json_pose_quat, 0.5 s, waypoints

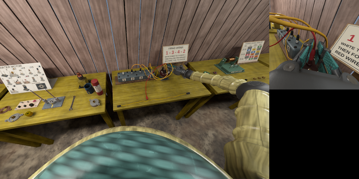R 993 -219 953, 43 90 0, 90 -43 0, 16. Base. Camera 127 11 1548, 63 10 -77, 16 -99 0
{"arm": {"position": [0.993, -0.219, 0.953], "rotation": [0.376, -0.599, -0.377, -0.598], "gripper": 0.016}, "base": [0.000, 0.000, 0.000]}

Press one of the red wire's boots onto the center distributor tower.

{"arm": {"position": [0.993, -0.218, 0.925], "rotation": [0.376, -0.600, -0.376, -0.598], "gripper": 0.000}}
